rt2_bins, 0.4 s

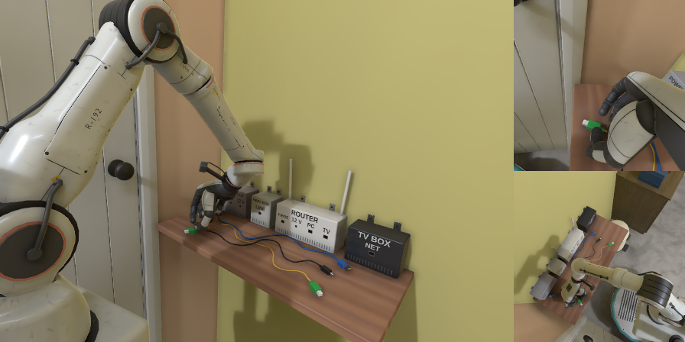R 554 89 838, -30 23 -92, 61 79 -1, 14, tips 24 42 155, 24 92 157, 9 62 106, -14 57 94, -30 56 85. Base. Camera -111 -432 1228, 88 41 -23, 44 -90 5

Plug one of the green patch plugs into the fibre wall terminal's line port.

0 127 129 125 128 128 128 229 128 128 128 128 128 128 128 128 128 128 128 128 128 128 128 128 128 128
